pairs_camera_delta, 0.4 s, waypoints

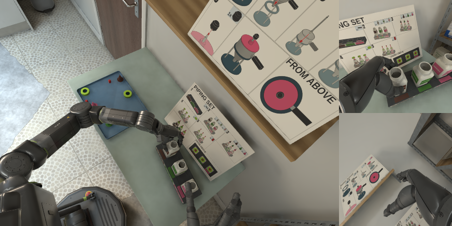R 103 194 496, 22 -91 35, 96 15 -22, 96, tips 15 -12 123, 21 106 124, 4 106 125, -13 107 122, -28 104 102. L 15 160 974, 9 79 60, -89 34 -32, 49, tips 16 -14 125, 24 -78 126, 5 -78 126, -10 -43 56, -22 -42 50. Base. Camera 1067, 13 -44 -89

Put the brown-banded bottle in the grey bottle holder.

R: position x=+0 y=+0 z=+0 rotation rx=+0.1 ry=+0.1 rz=+0.2 | L: position x=-7 y=+6 z=+17 rotation rx=-0.6 ry=+1.7 rz=-0.8 grip=-14 thumb thumb_x=+0 thumb_y=-11 thumb_z=-1 index index_x=+0 index_y=+6 index_z=-1 middle middle_x=+0 middle_y=+5 middle_z=-1 ring ring_x=+0 ring_y=+0 ring_z=+0 little little_x=+1 little_y=+0 little_z=+0 | base forward=+0 left=+0 turn_left=+0.0
